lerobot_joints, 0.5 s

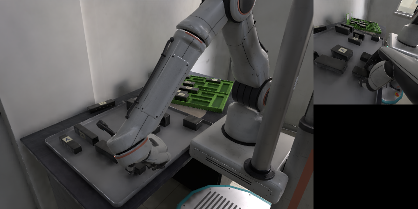R joints -81 29 112 -53 91 163, 263 365 31, 38 2 -93, 8 -100 1, 27, tips 21 33 177, 22 100 178, 9 62 106, -14 57 94, -31 56 84. Torso joints 427. Camera -193 732 573, 62 -63 -46, -71 -70 0
{"j1.pos": -81.2, "j2.pos": 28.9, "j3.pos": 111.9, "j4.pos": -53.4, "j5.pos": 90.6, "j6.pos": 162.6, "grip.pos": 20, "thumb_x.pos": 21.4, "thumb_y.pos": 32.6, "thumb_z.pos": 176.5, "index_x.pos": 21.8, "index_y.pos": 100.1, "index_z.pos": 177.8, "middle_x.pos": 9.0, "middle_y.pos": 61.6, "middle_z.pos": 105.7, "ring_x.pos": -14.1, "ring_y.pos": 57.2, "ring_z.pos": 93.6, "little_x.pos": -30.6, "little_y.pos": 55.5, "little_z.pos": 84.2, "t1.pos": 427.0}

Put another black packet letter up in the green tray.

{"j1.pos": -81.1, "j2.pos": 29.0, "j3.pos": 112.0, "j4.pos": -52.9, "j5.pos": 89.9, "j6.pos": 162.7, "grip.pos": 16, "thumb_x.pos": 21.3, "thumb_y.pos": 39.9, "thumb_z.pos": 176.0, "index_x.pos": 21.7, "index_y.pos": 95.3, "index_z.pos": 177.8, "middle_x.pos": 8.9, "middle_y.pos": 61.6, "middle_z.pos": 105.8, "ring_x.pos": -14.1, "ring_y.pos": 57.2, "ring_z.pos": 94.0, "little_x.pos": -30.0, "little_y.pos": 55.6, "little_z.pos": 83.5, "t1.pos": 427.1}
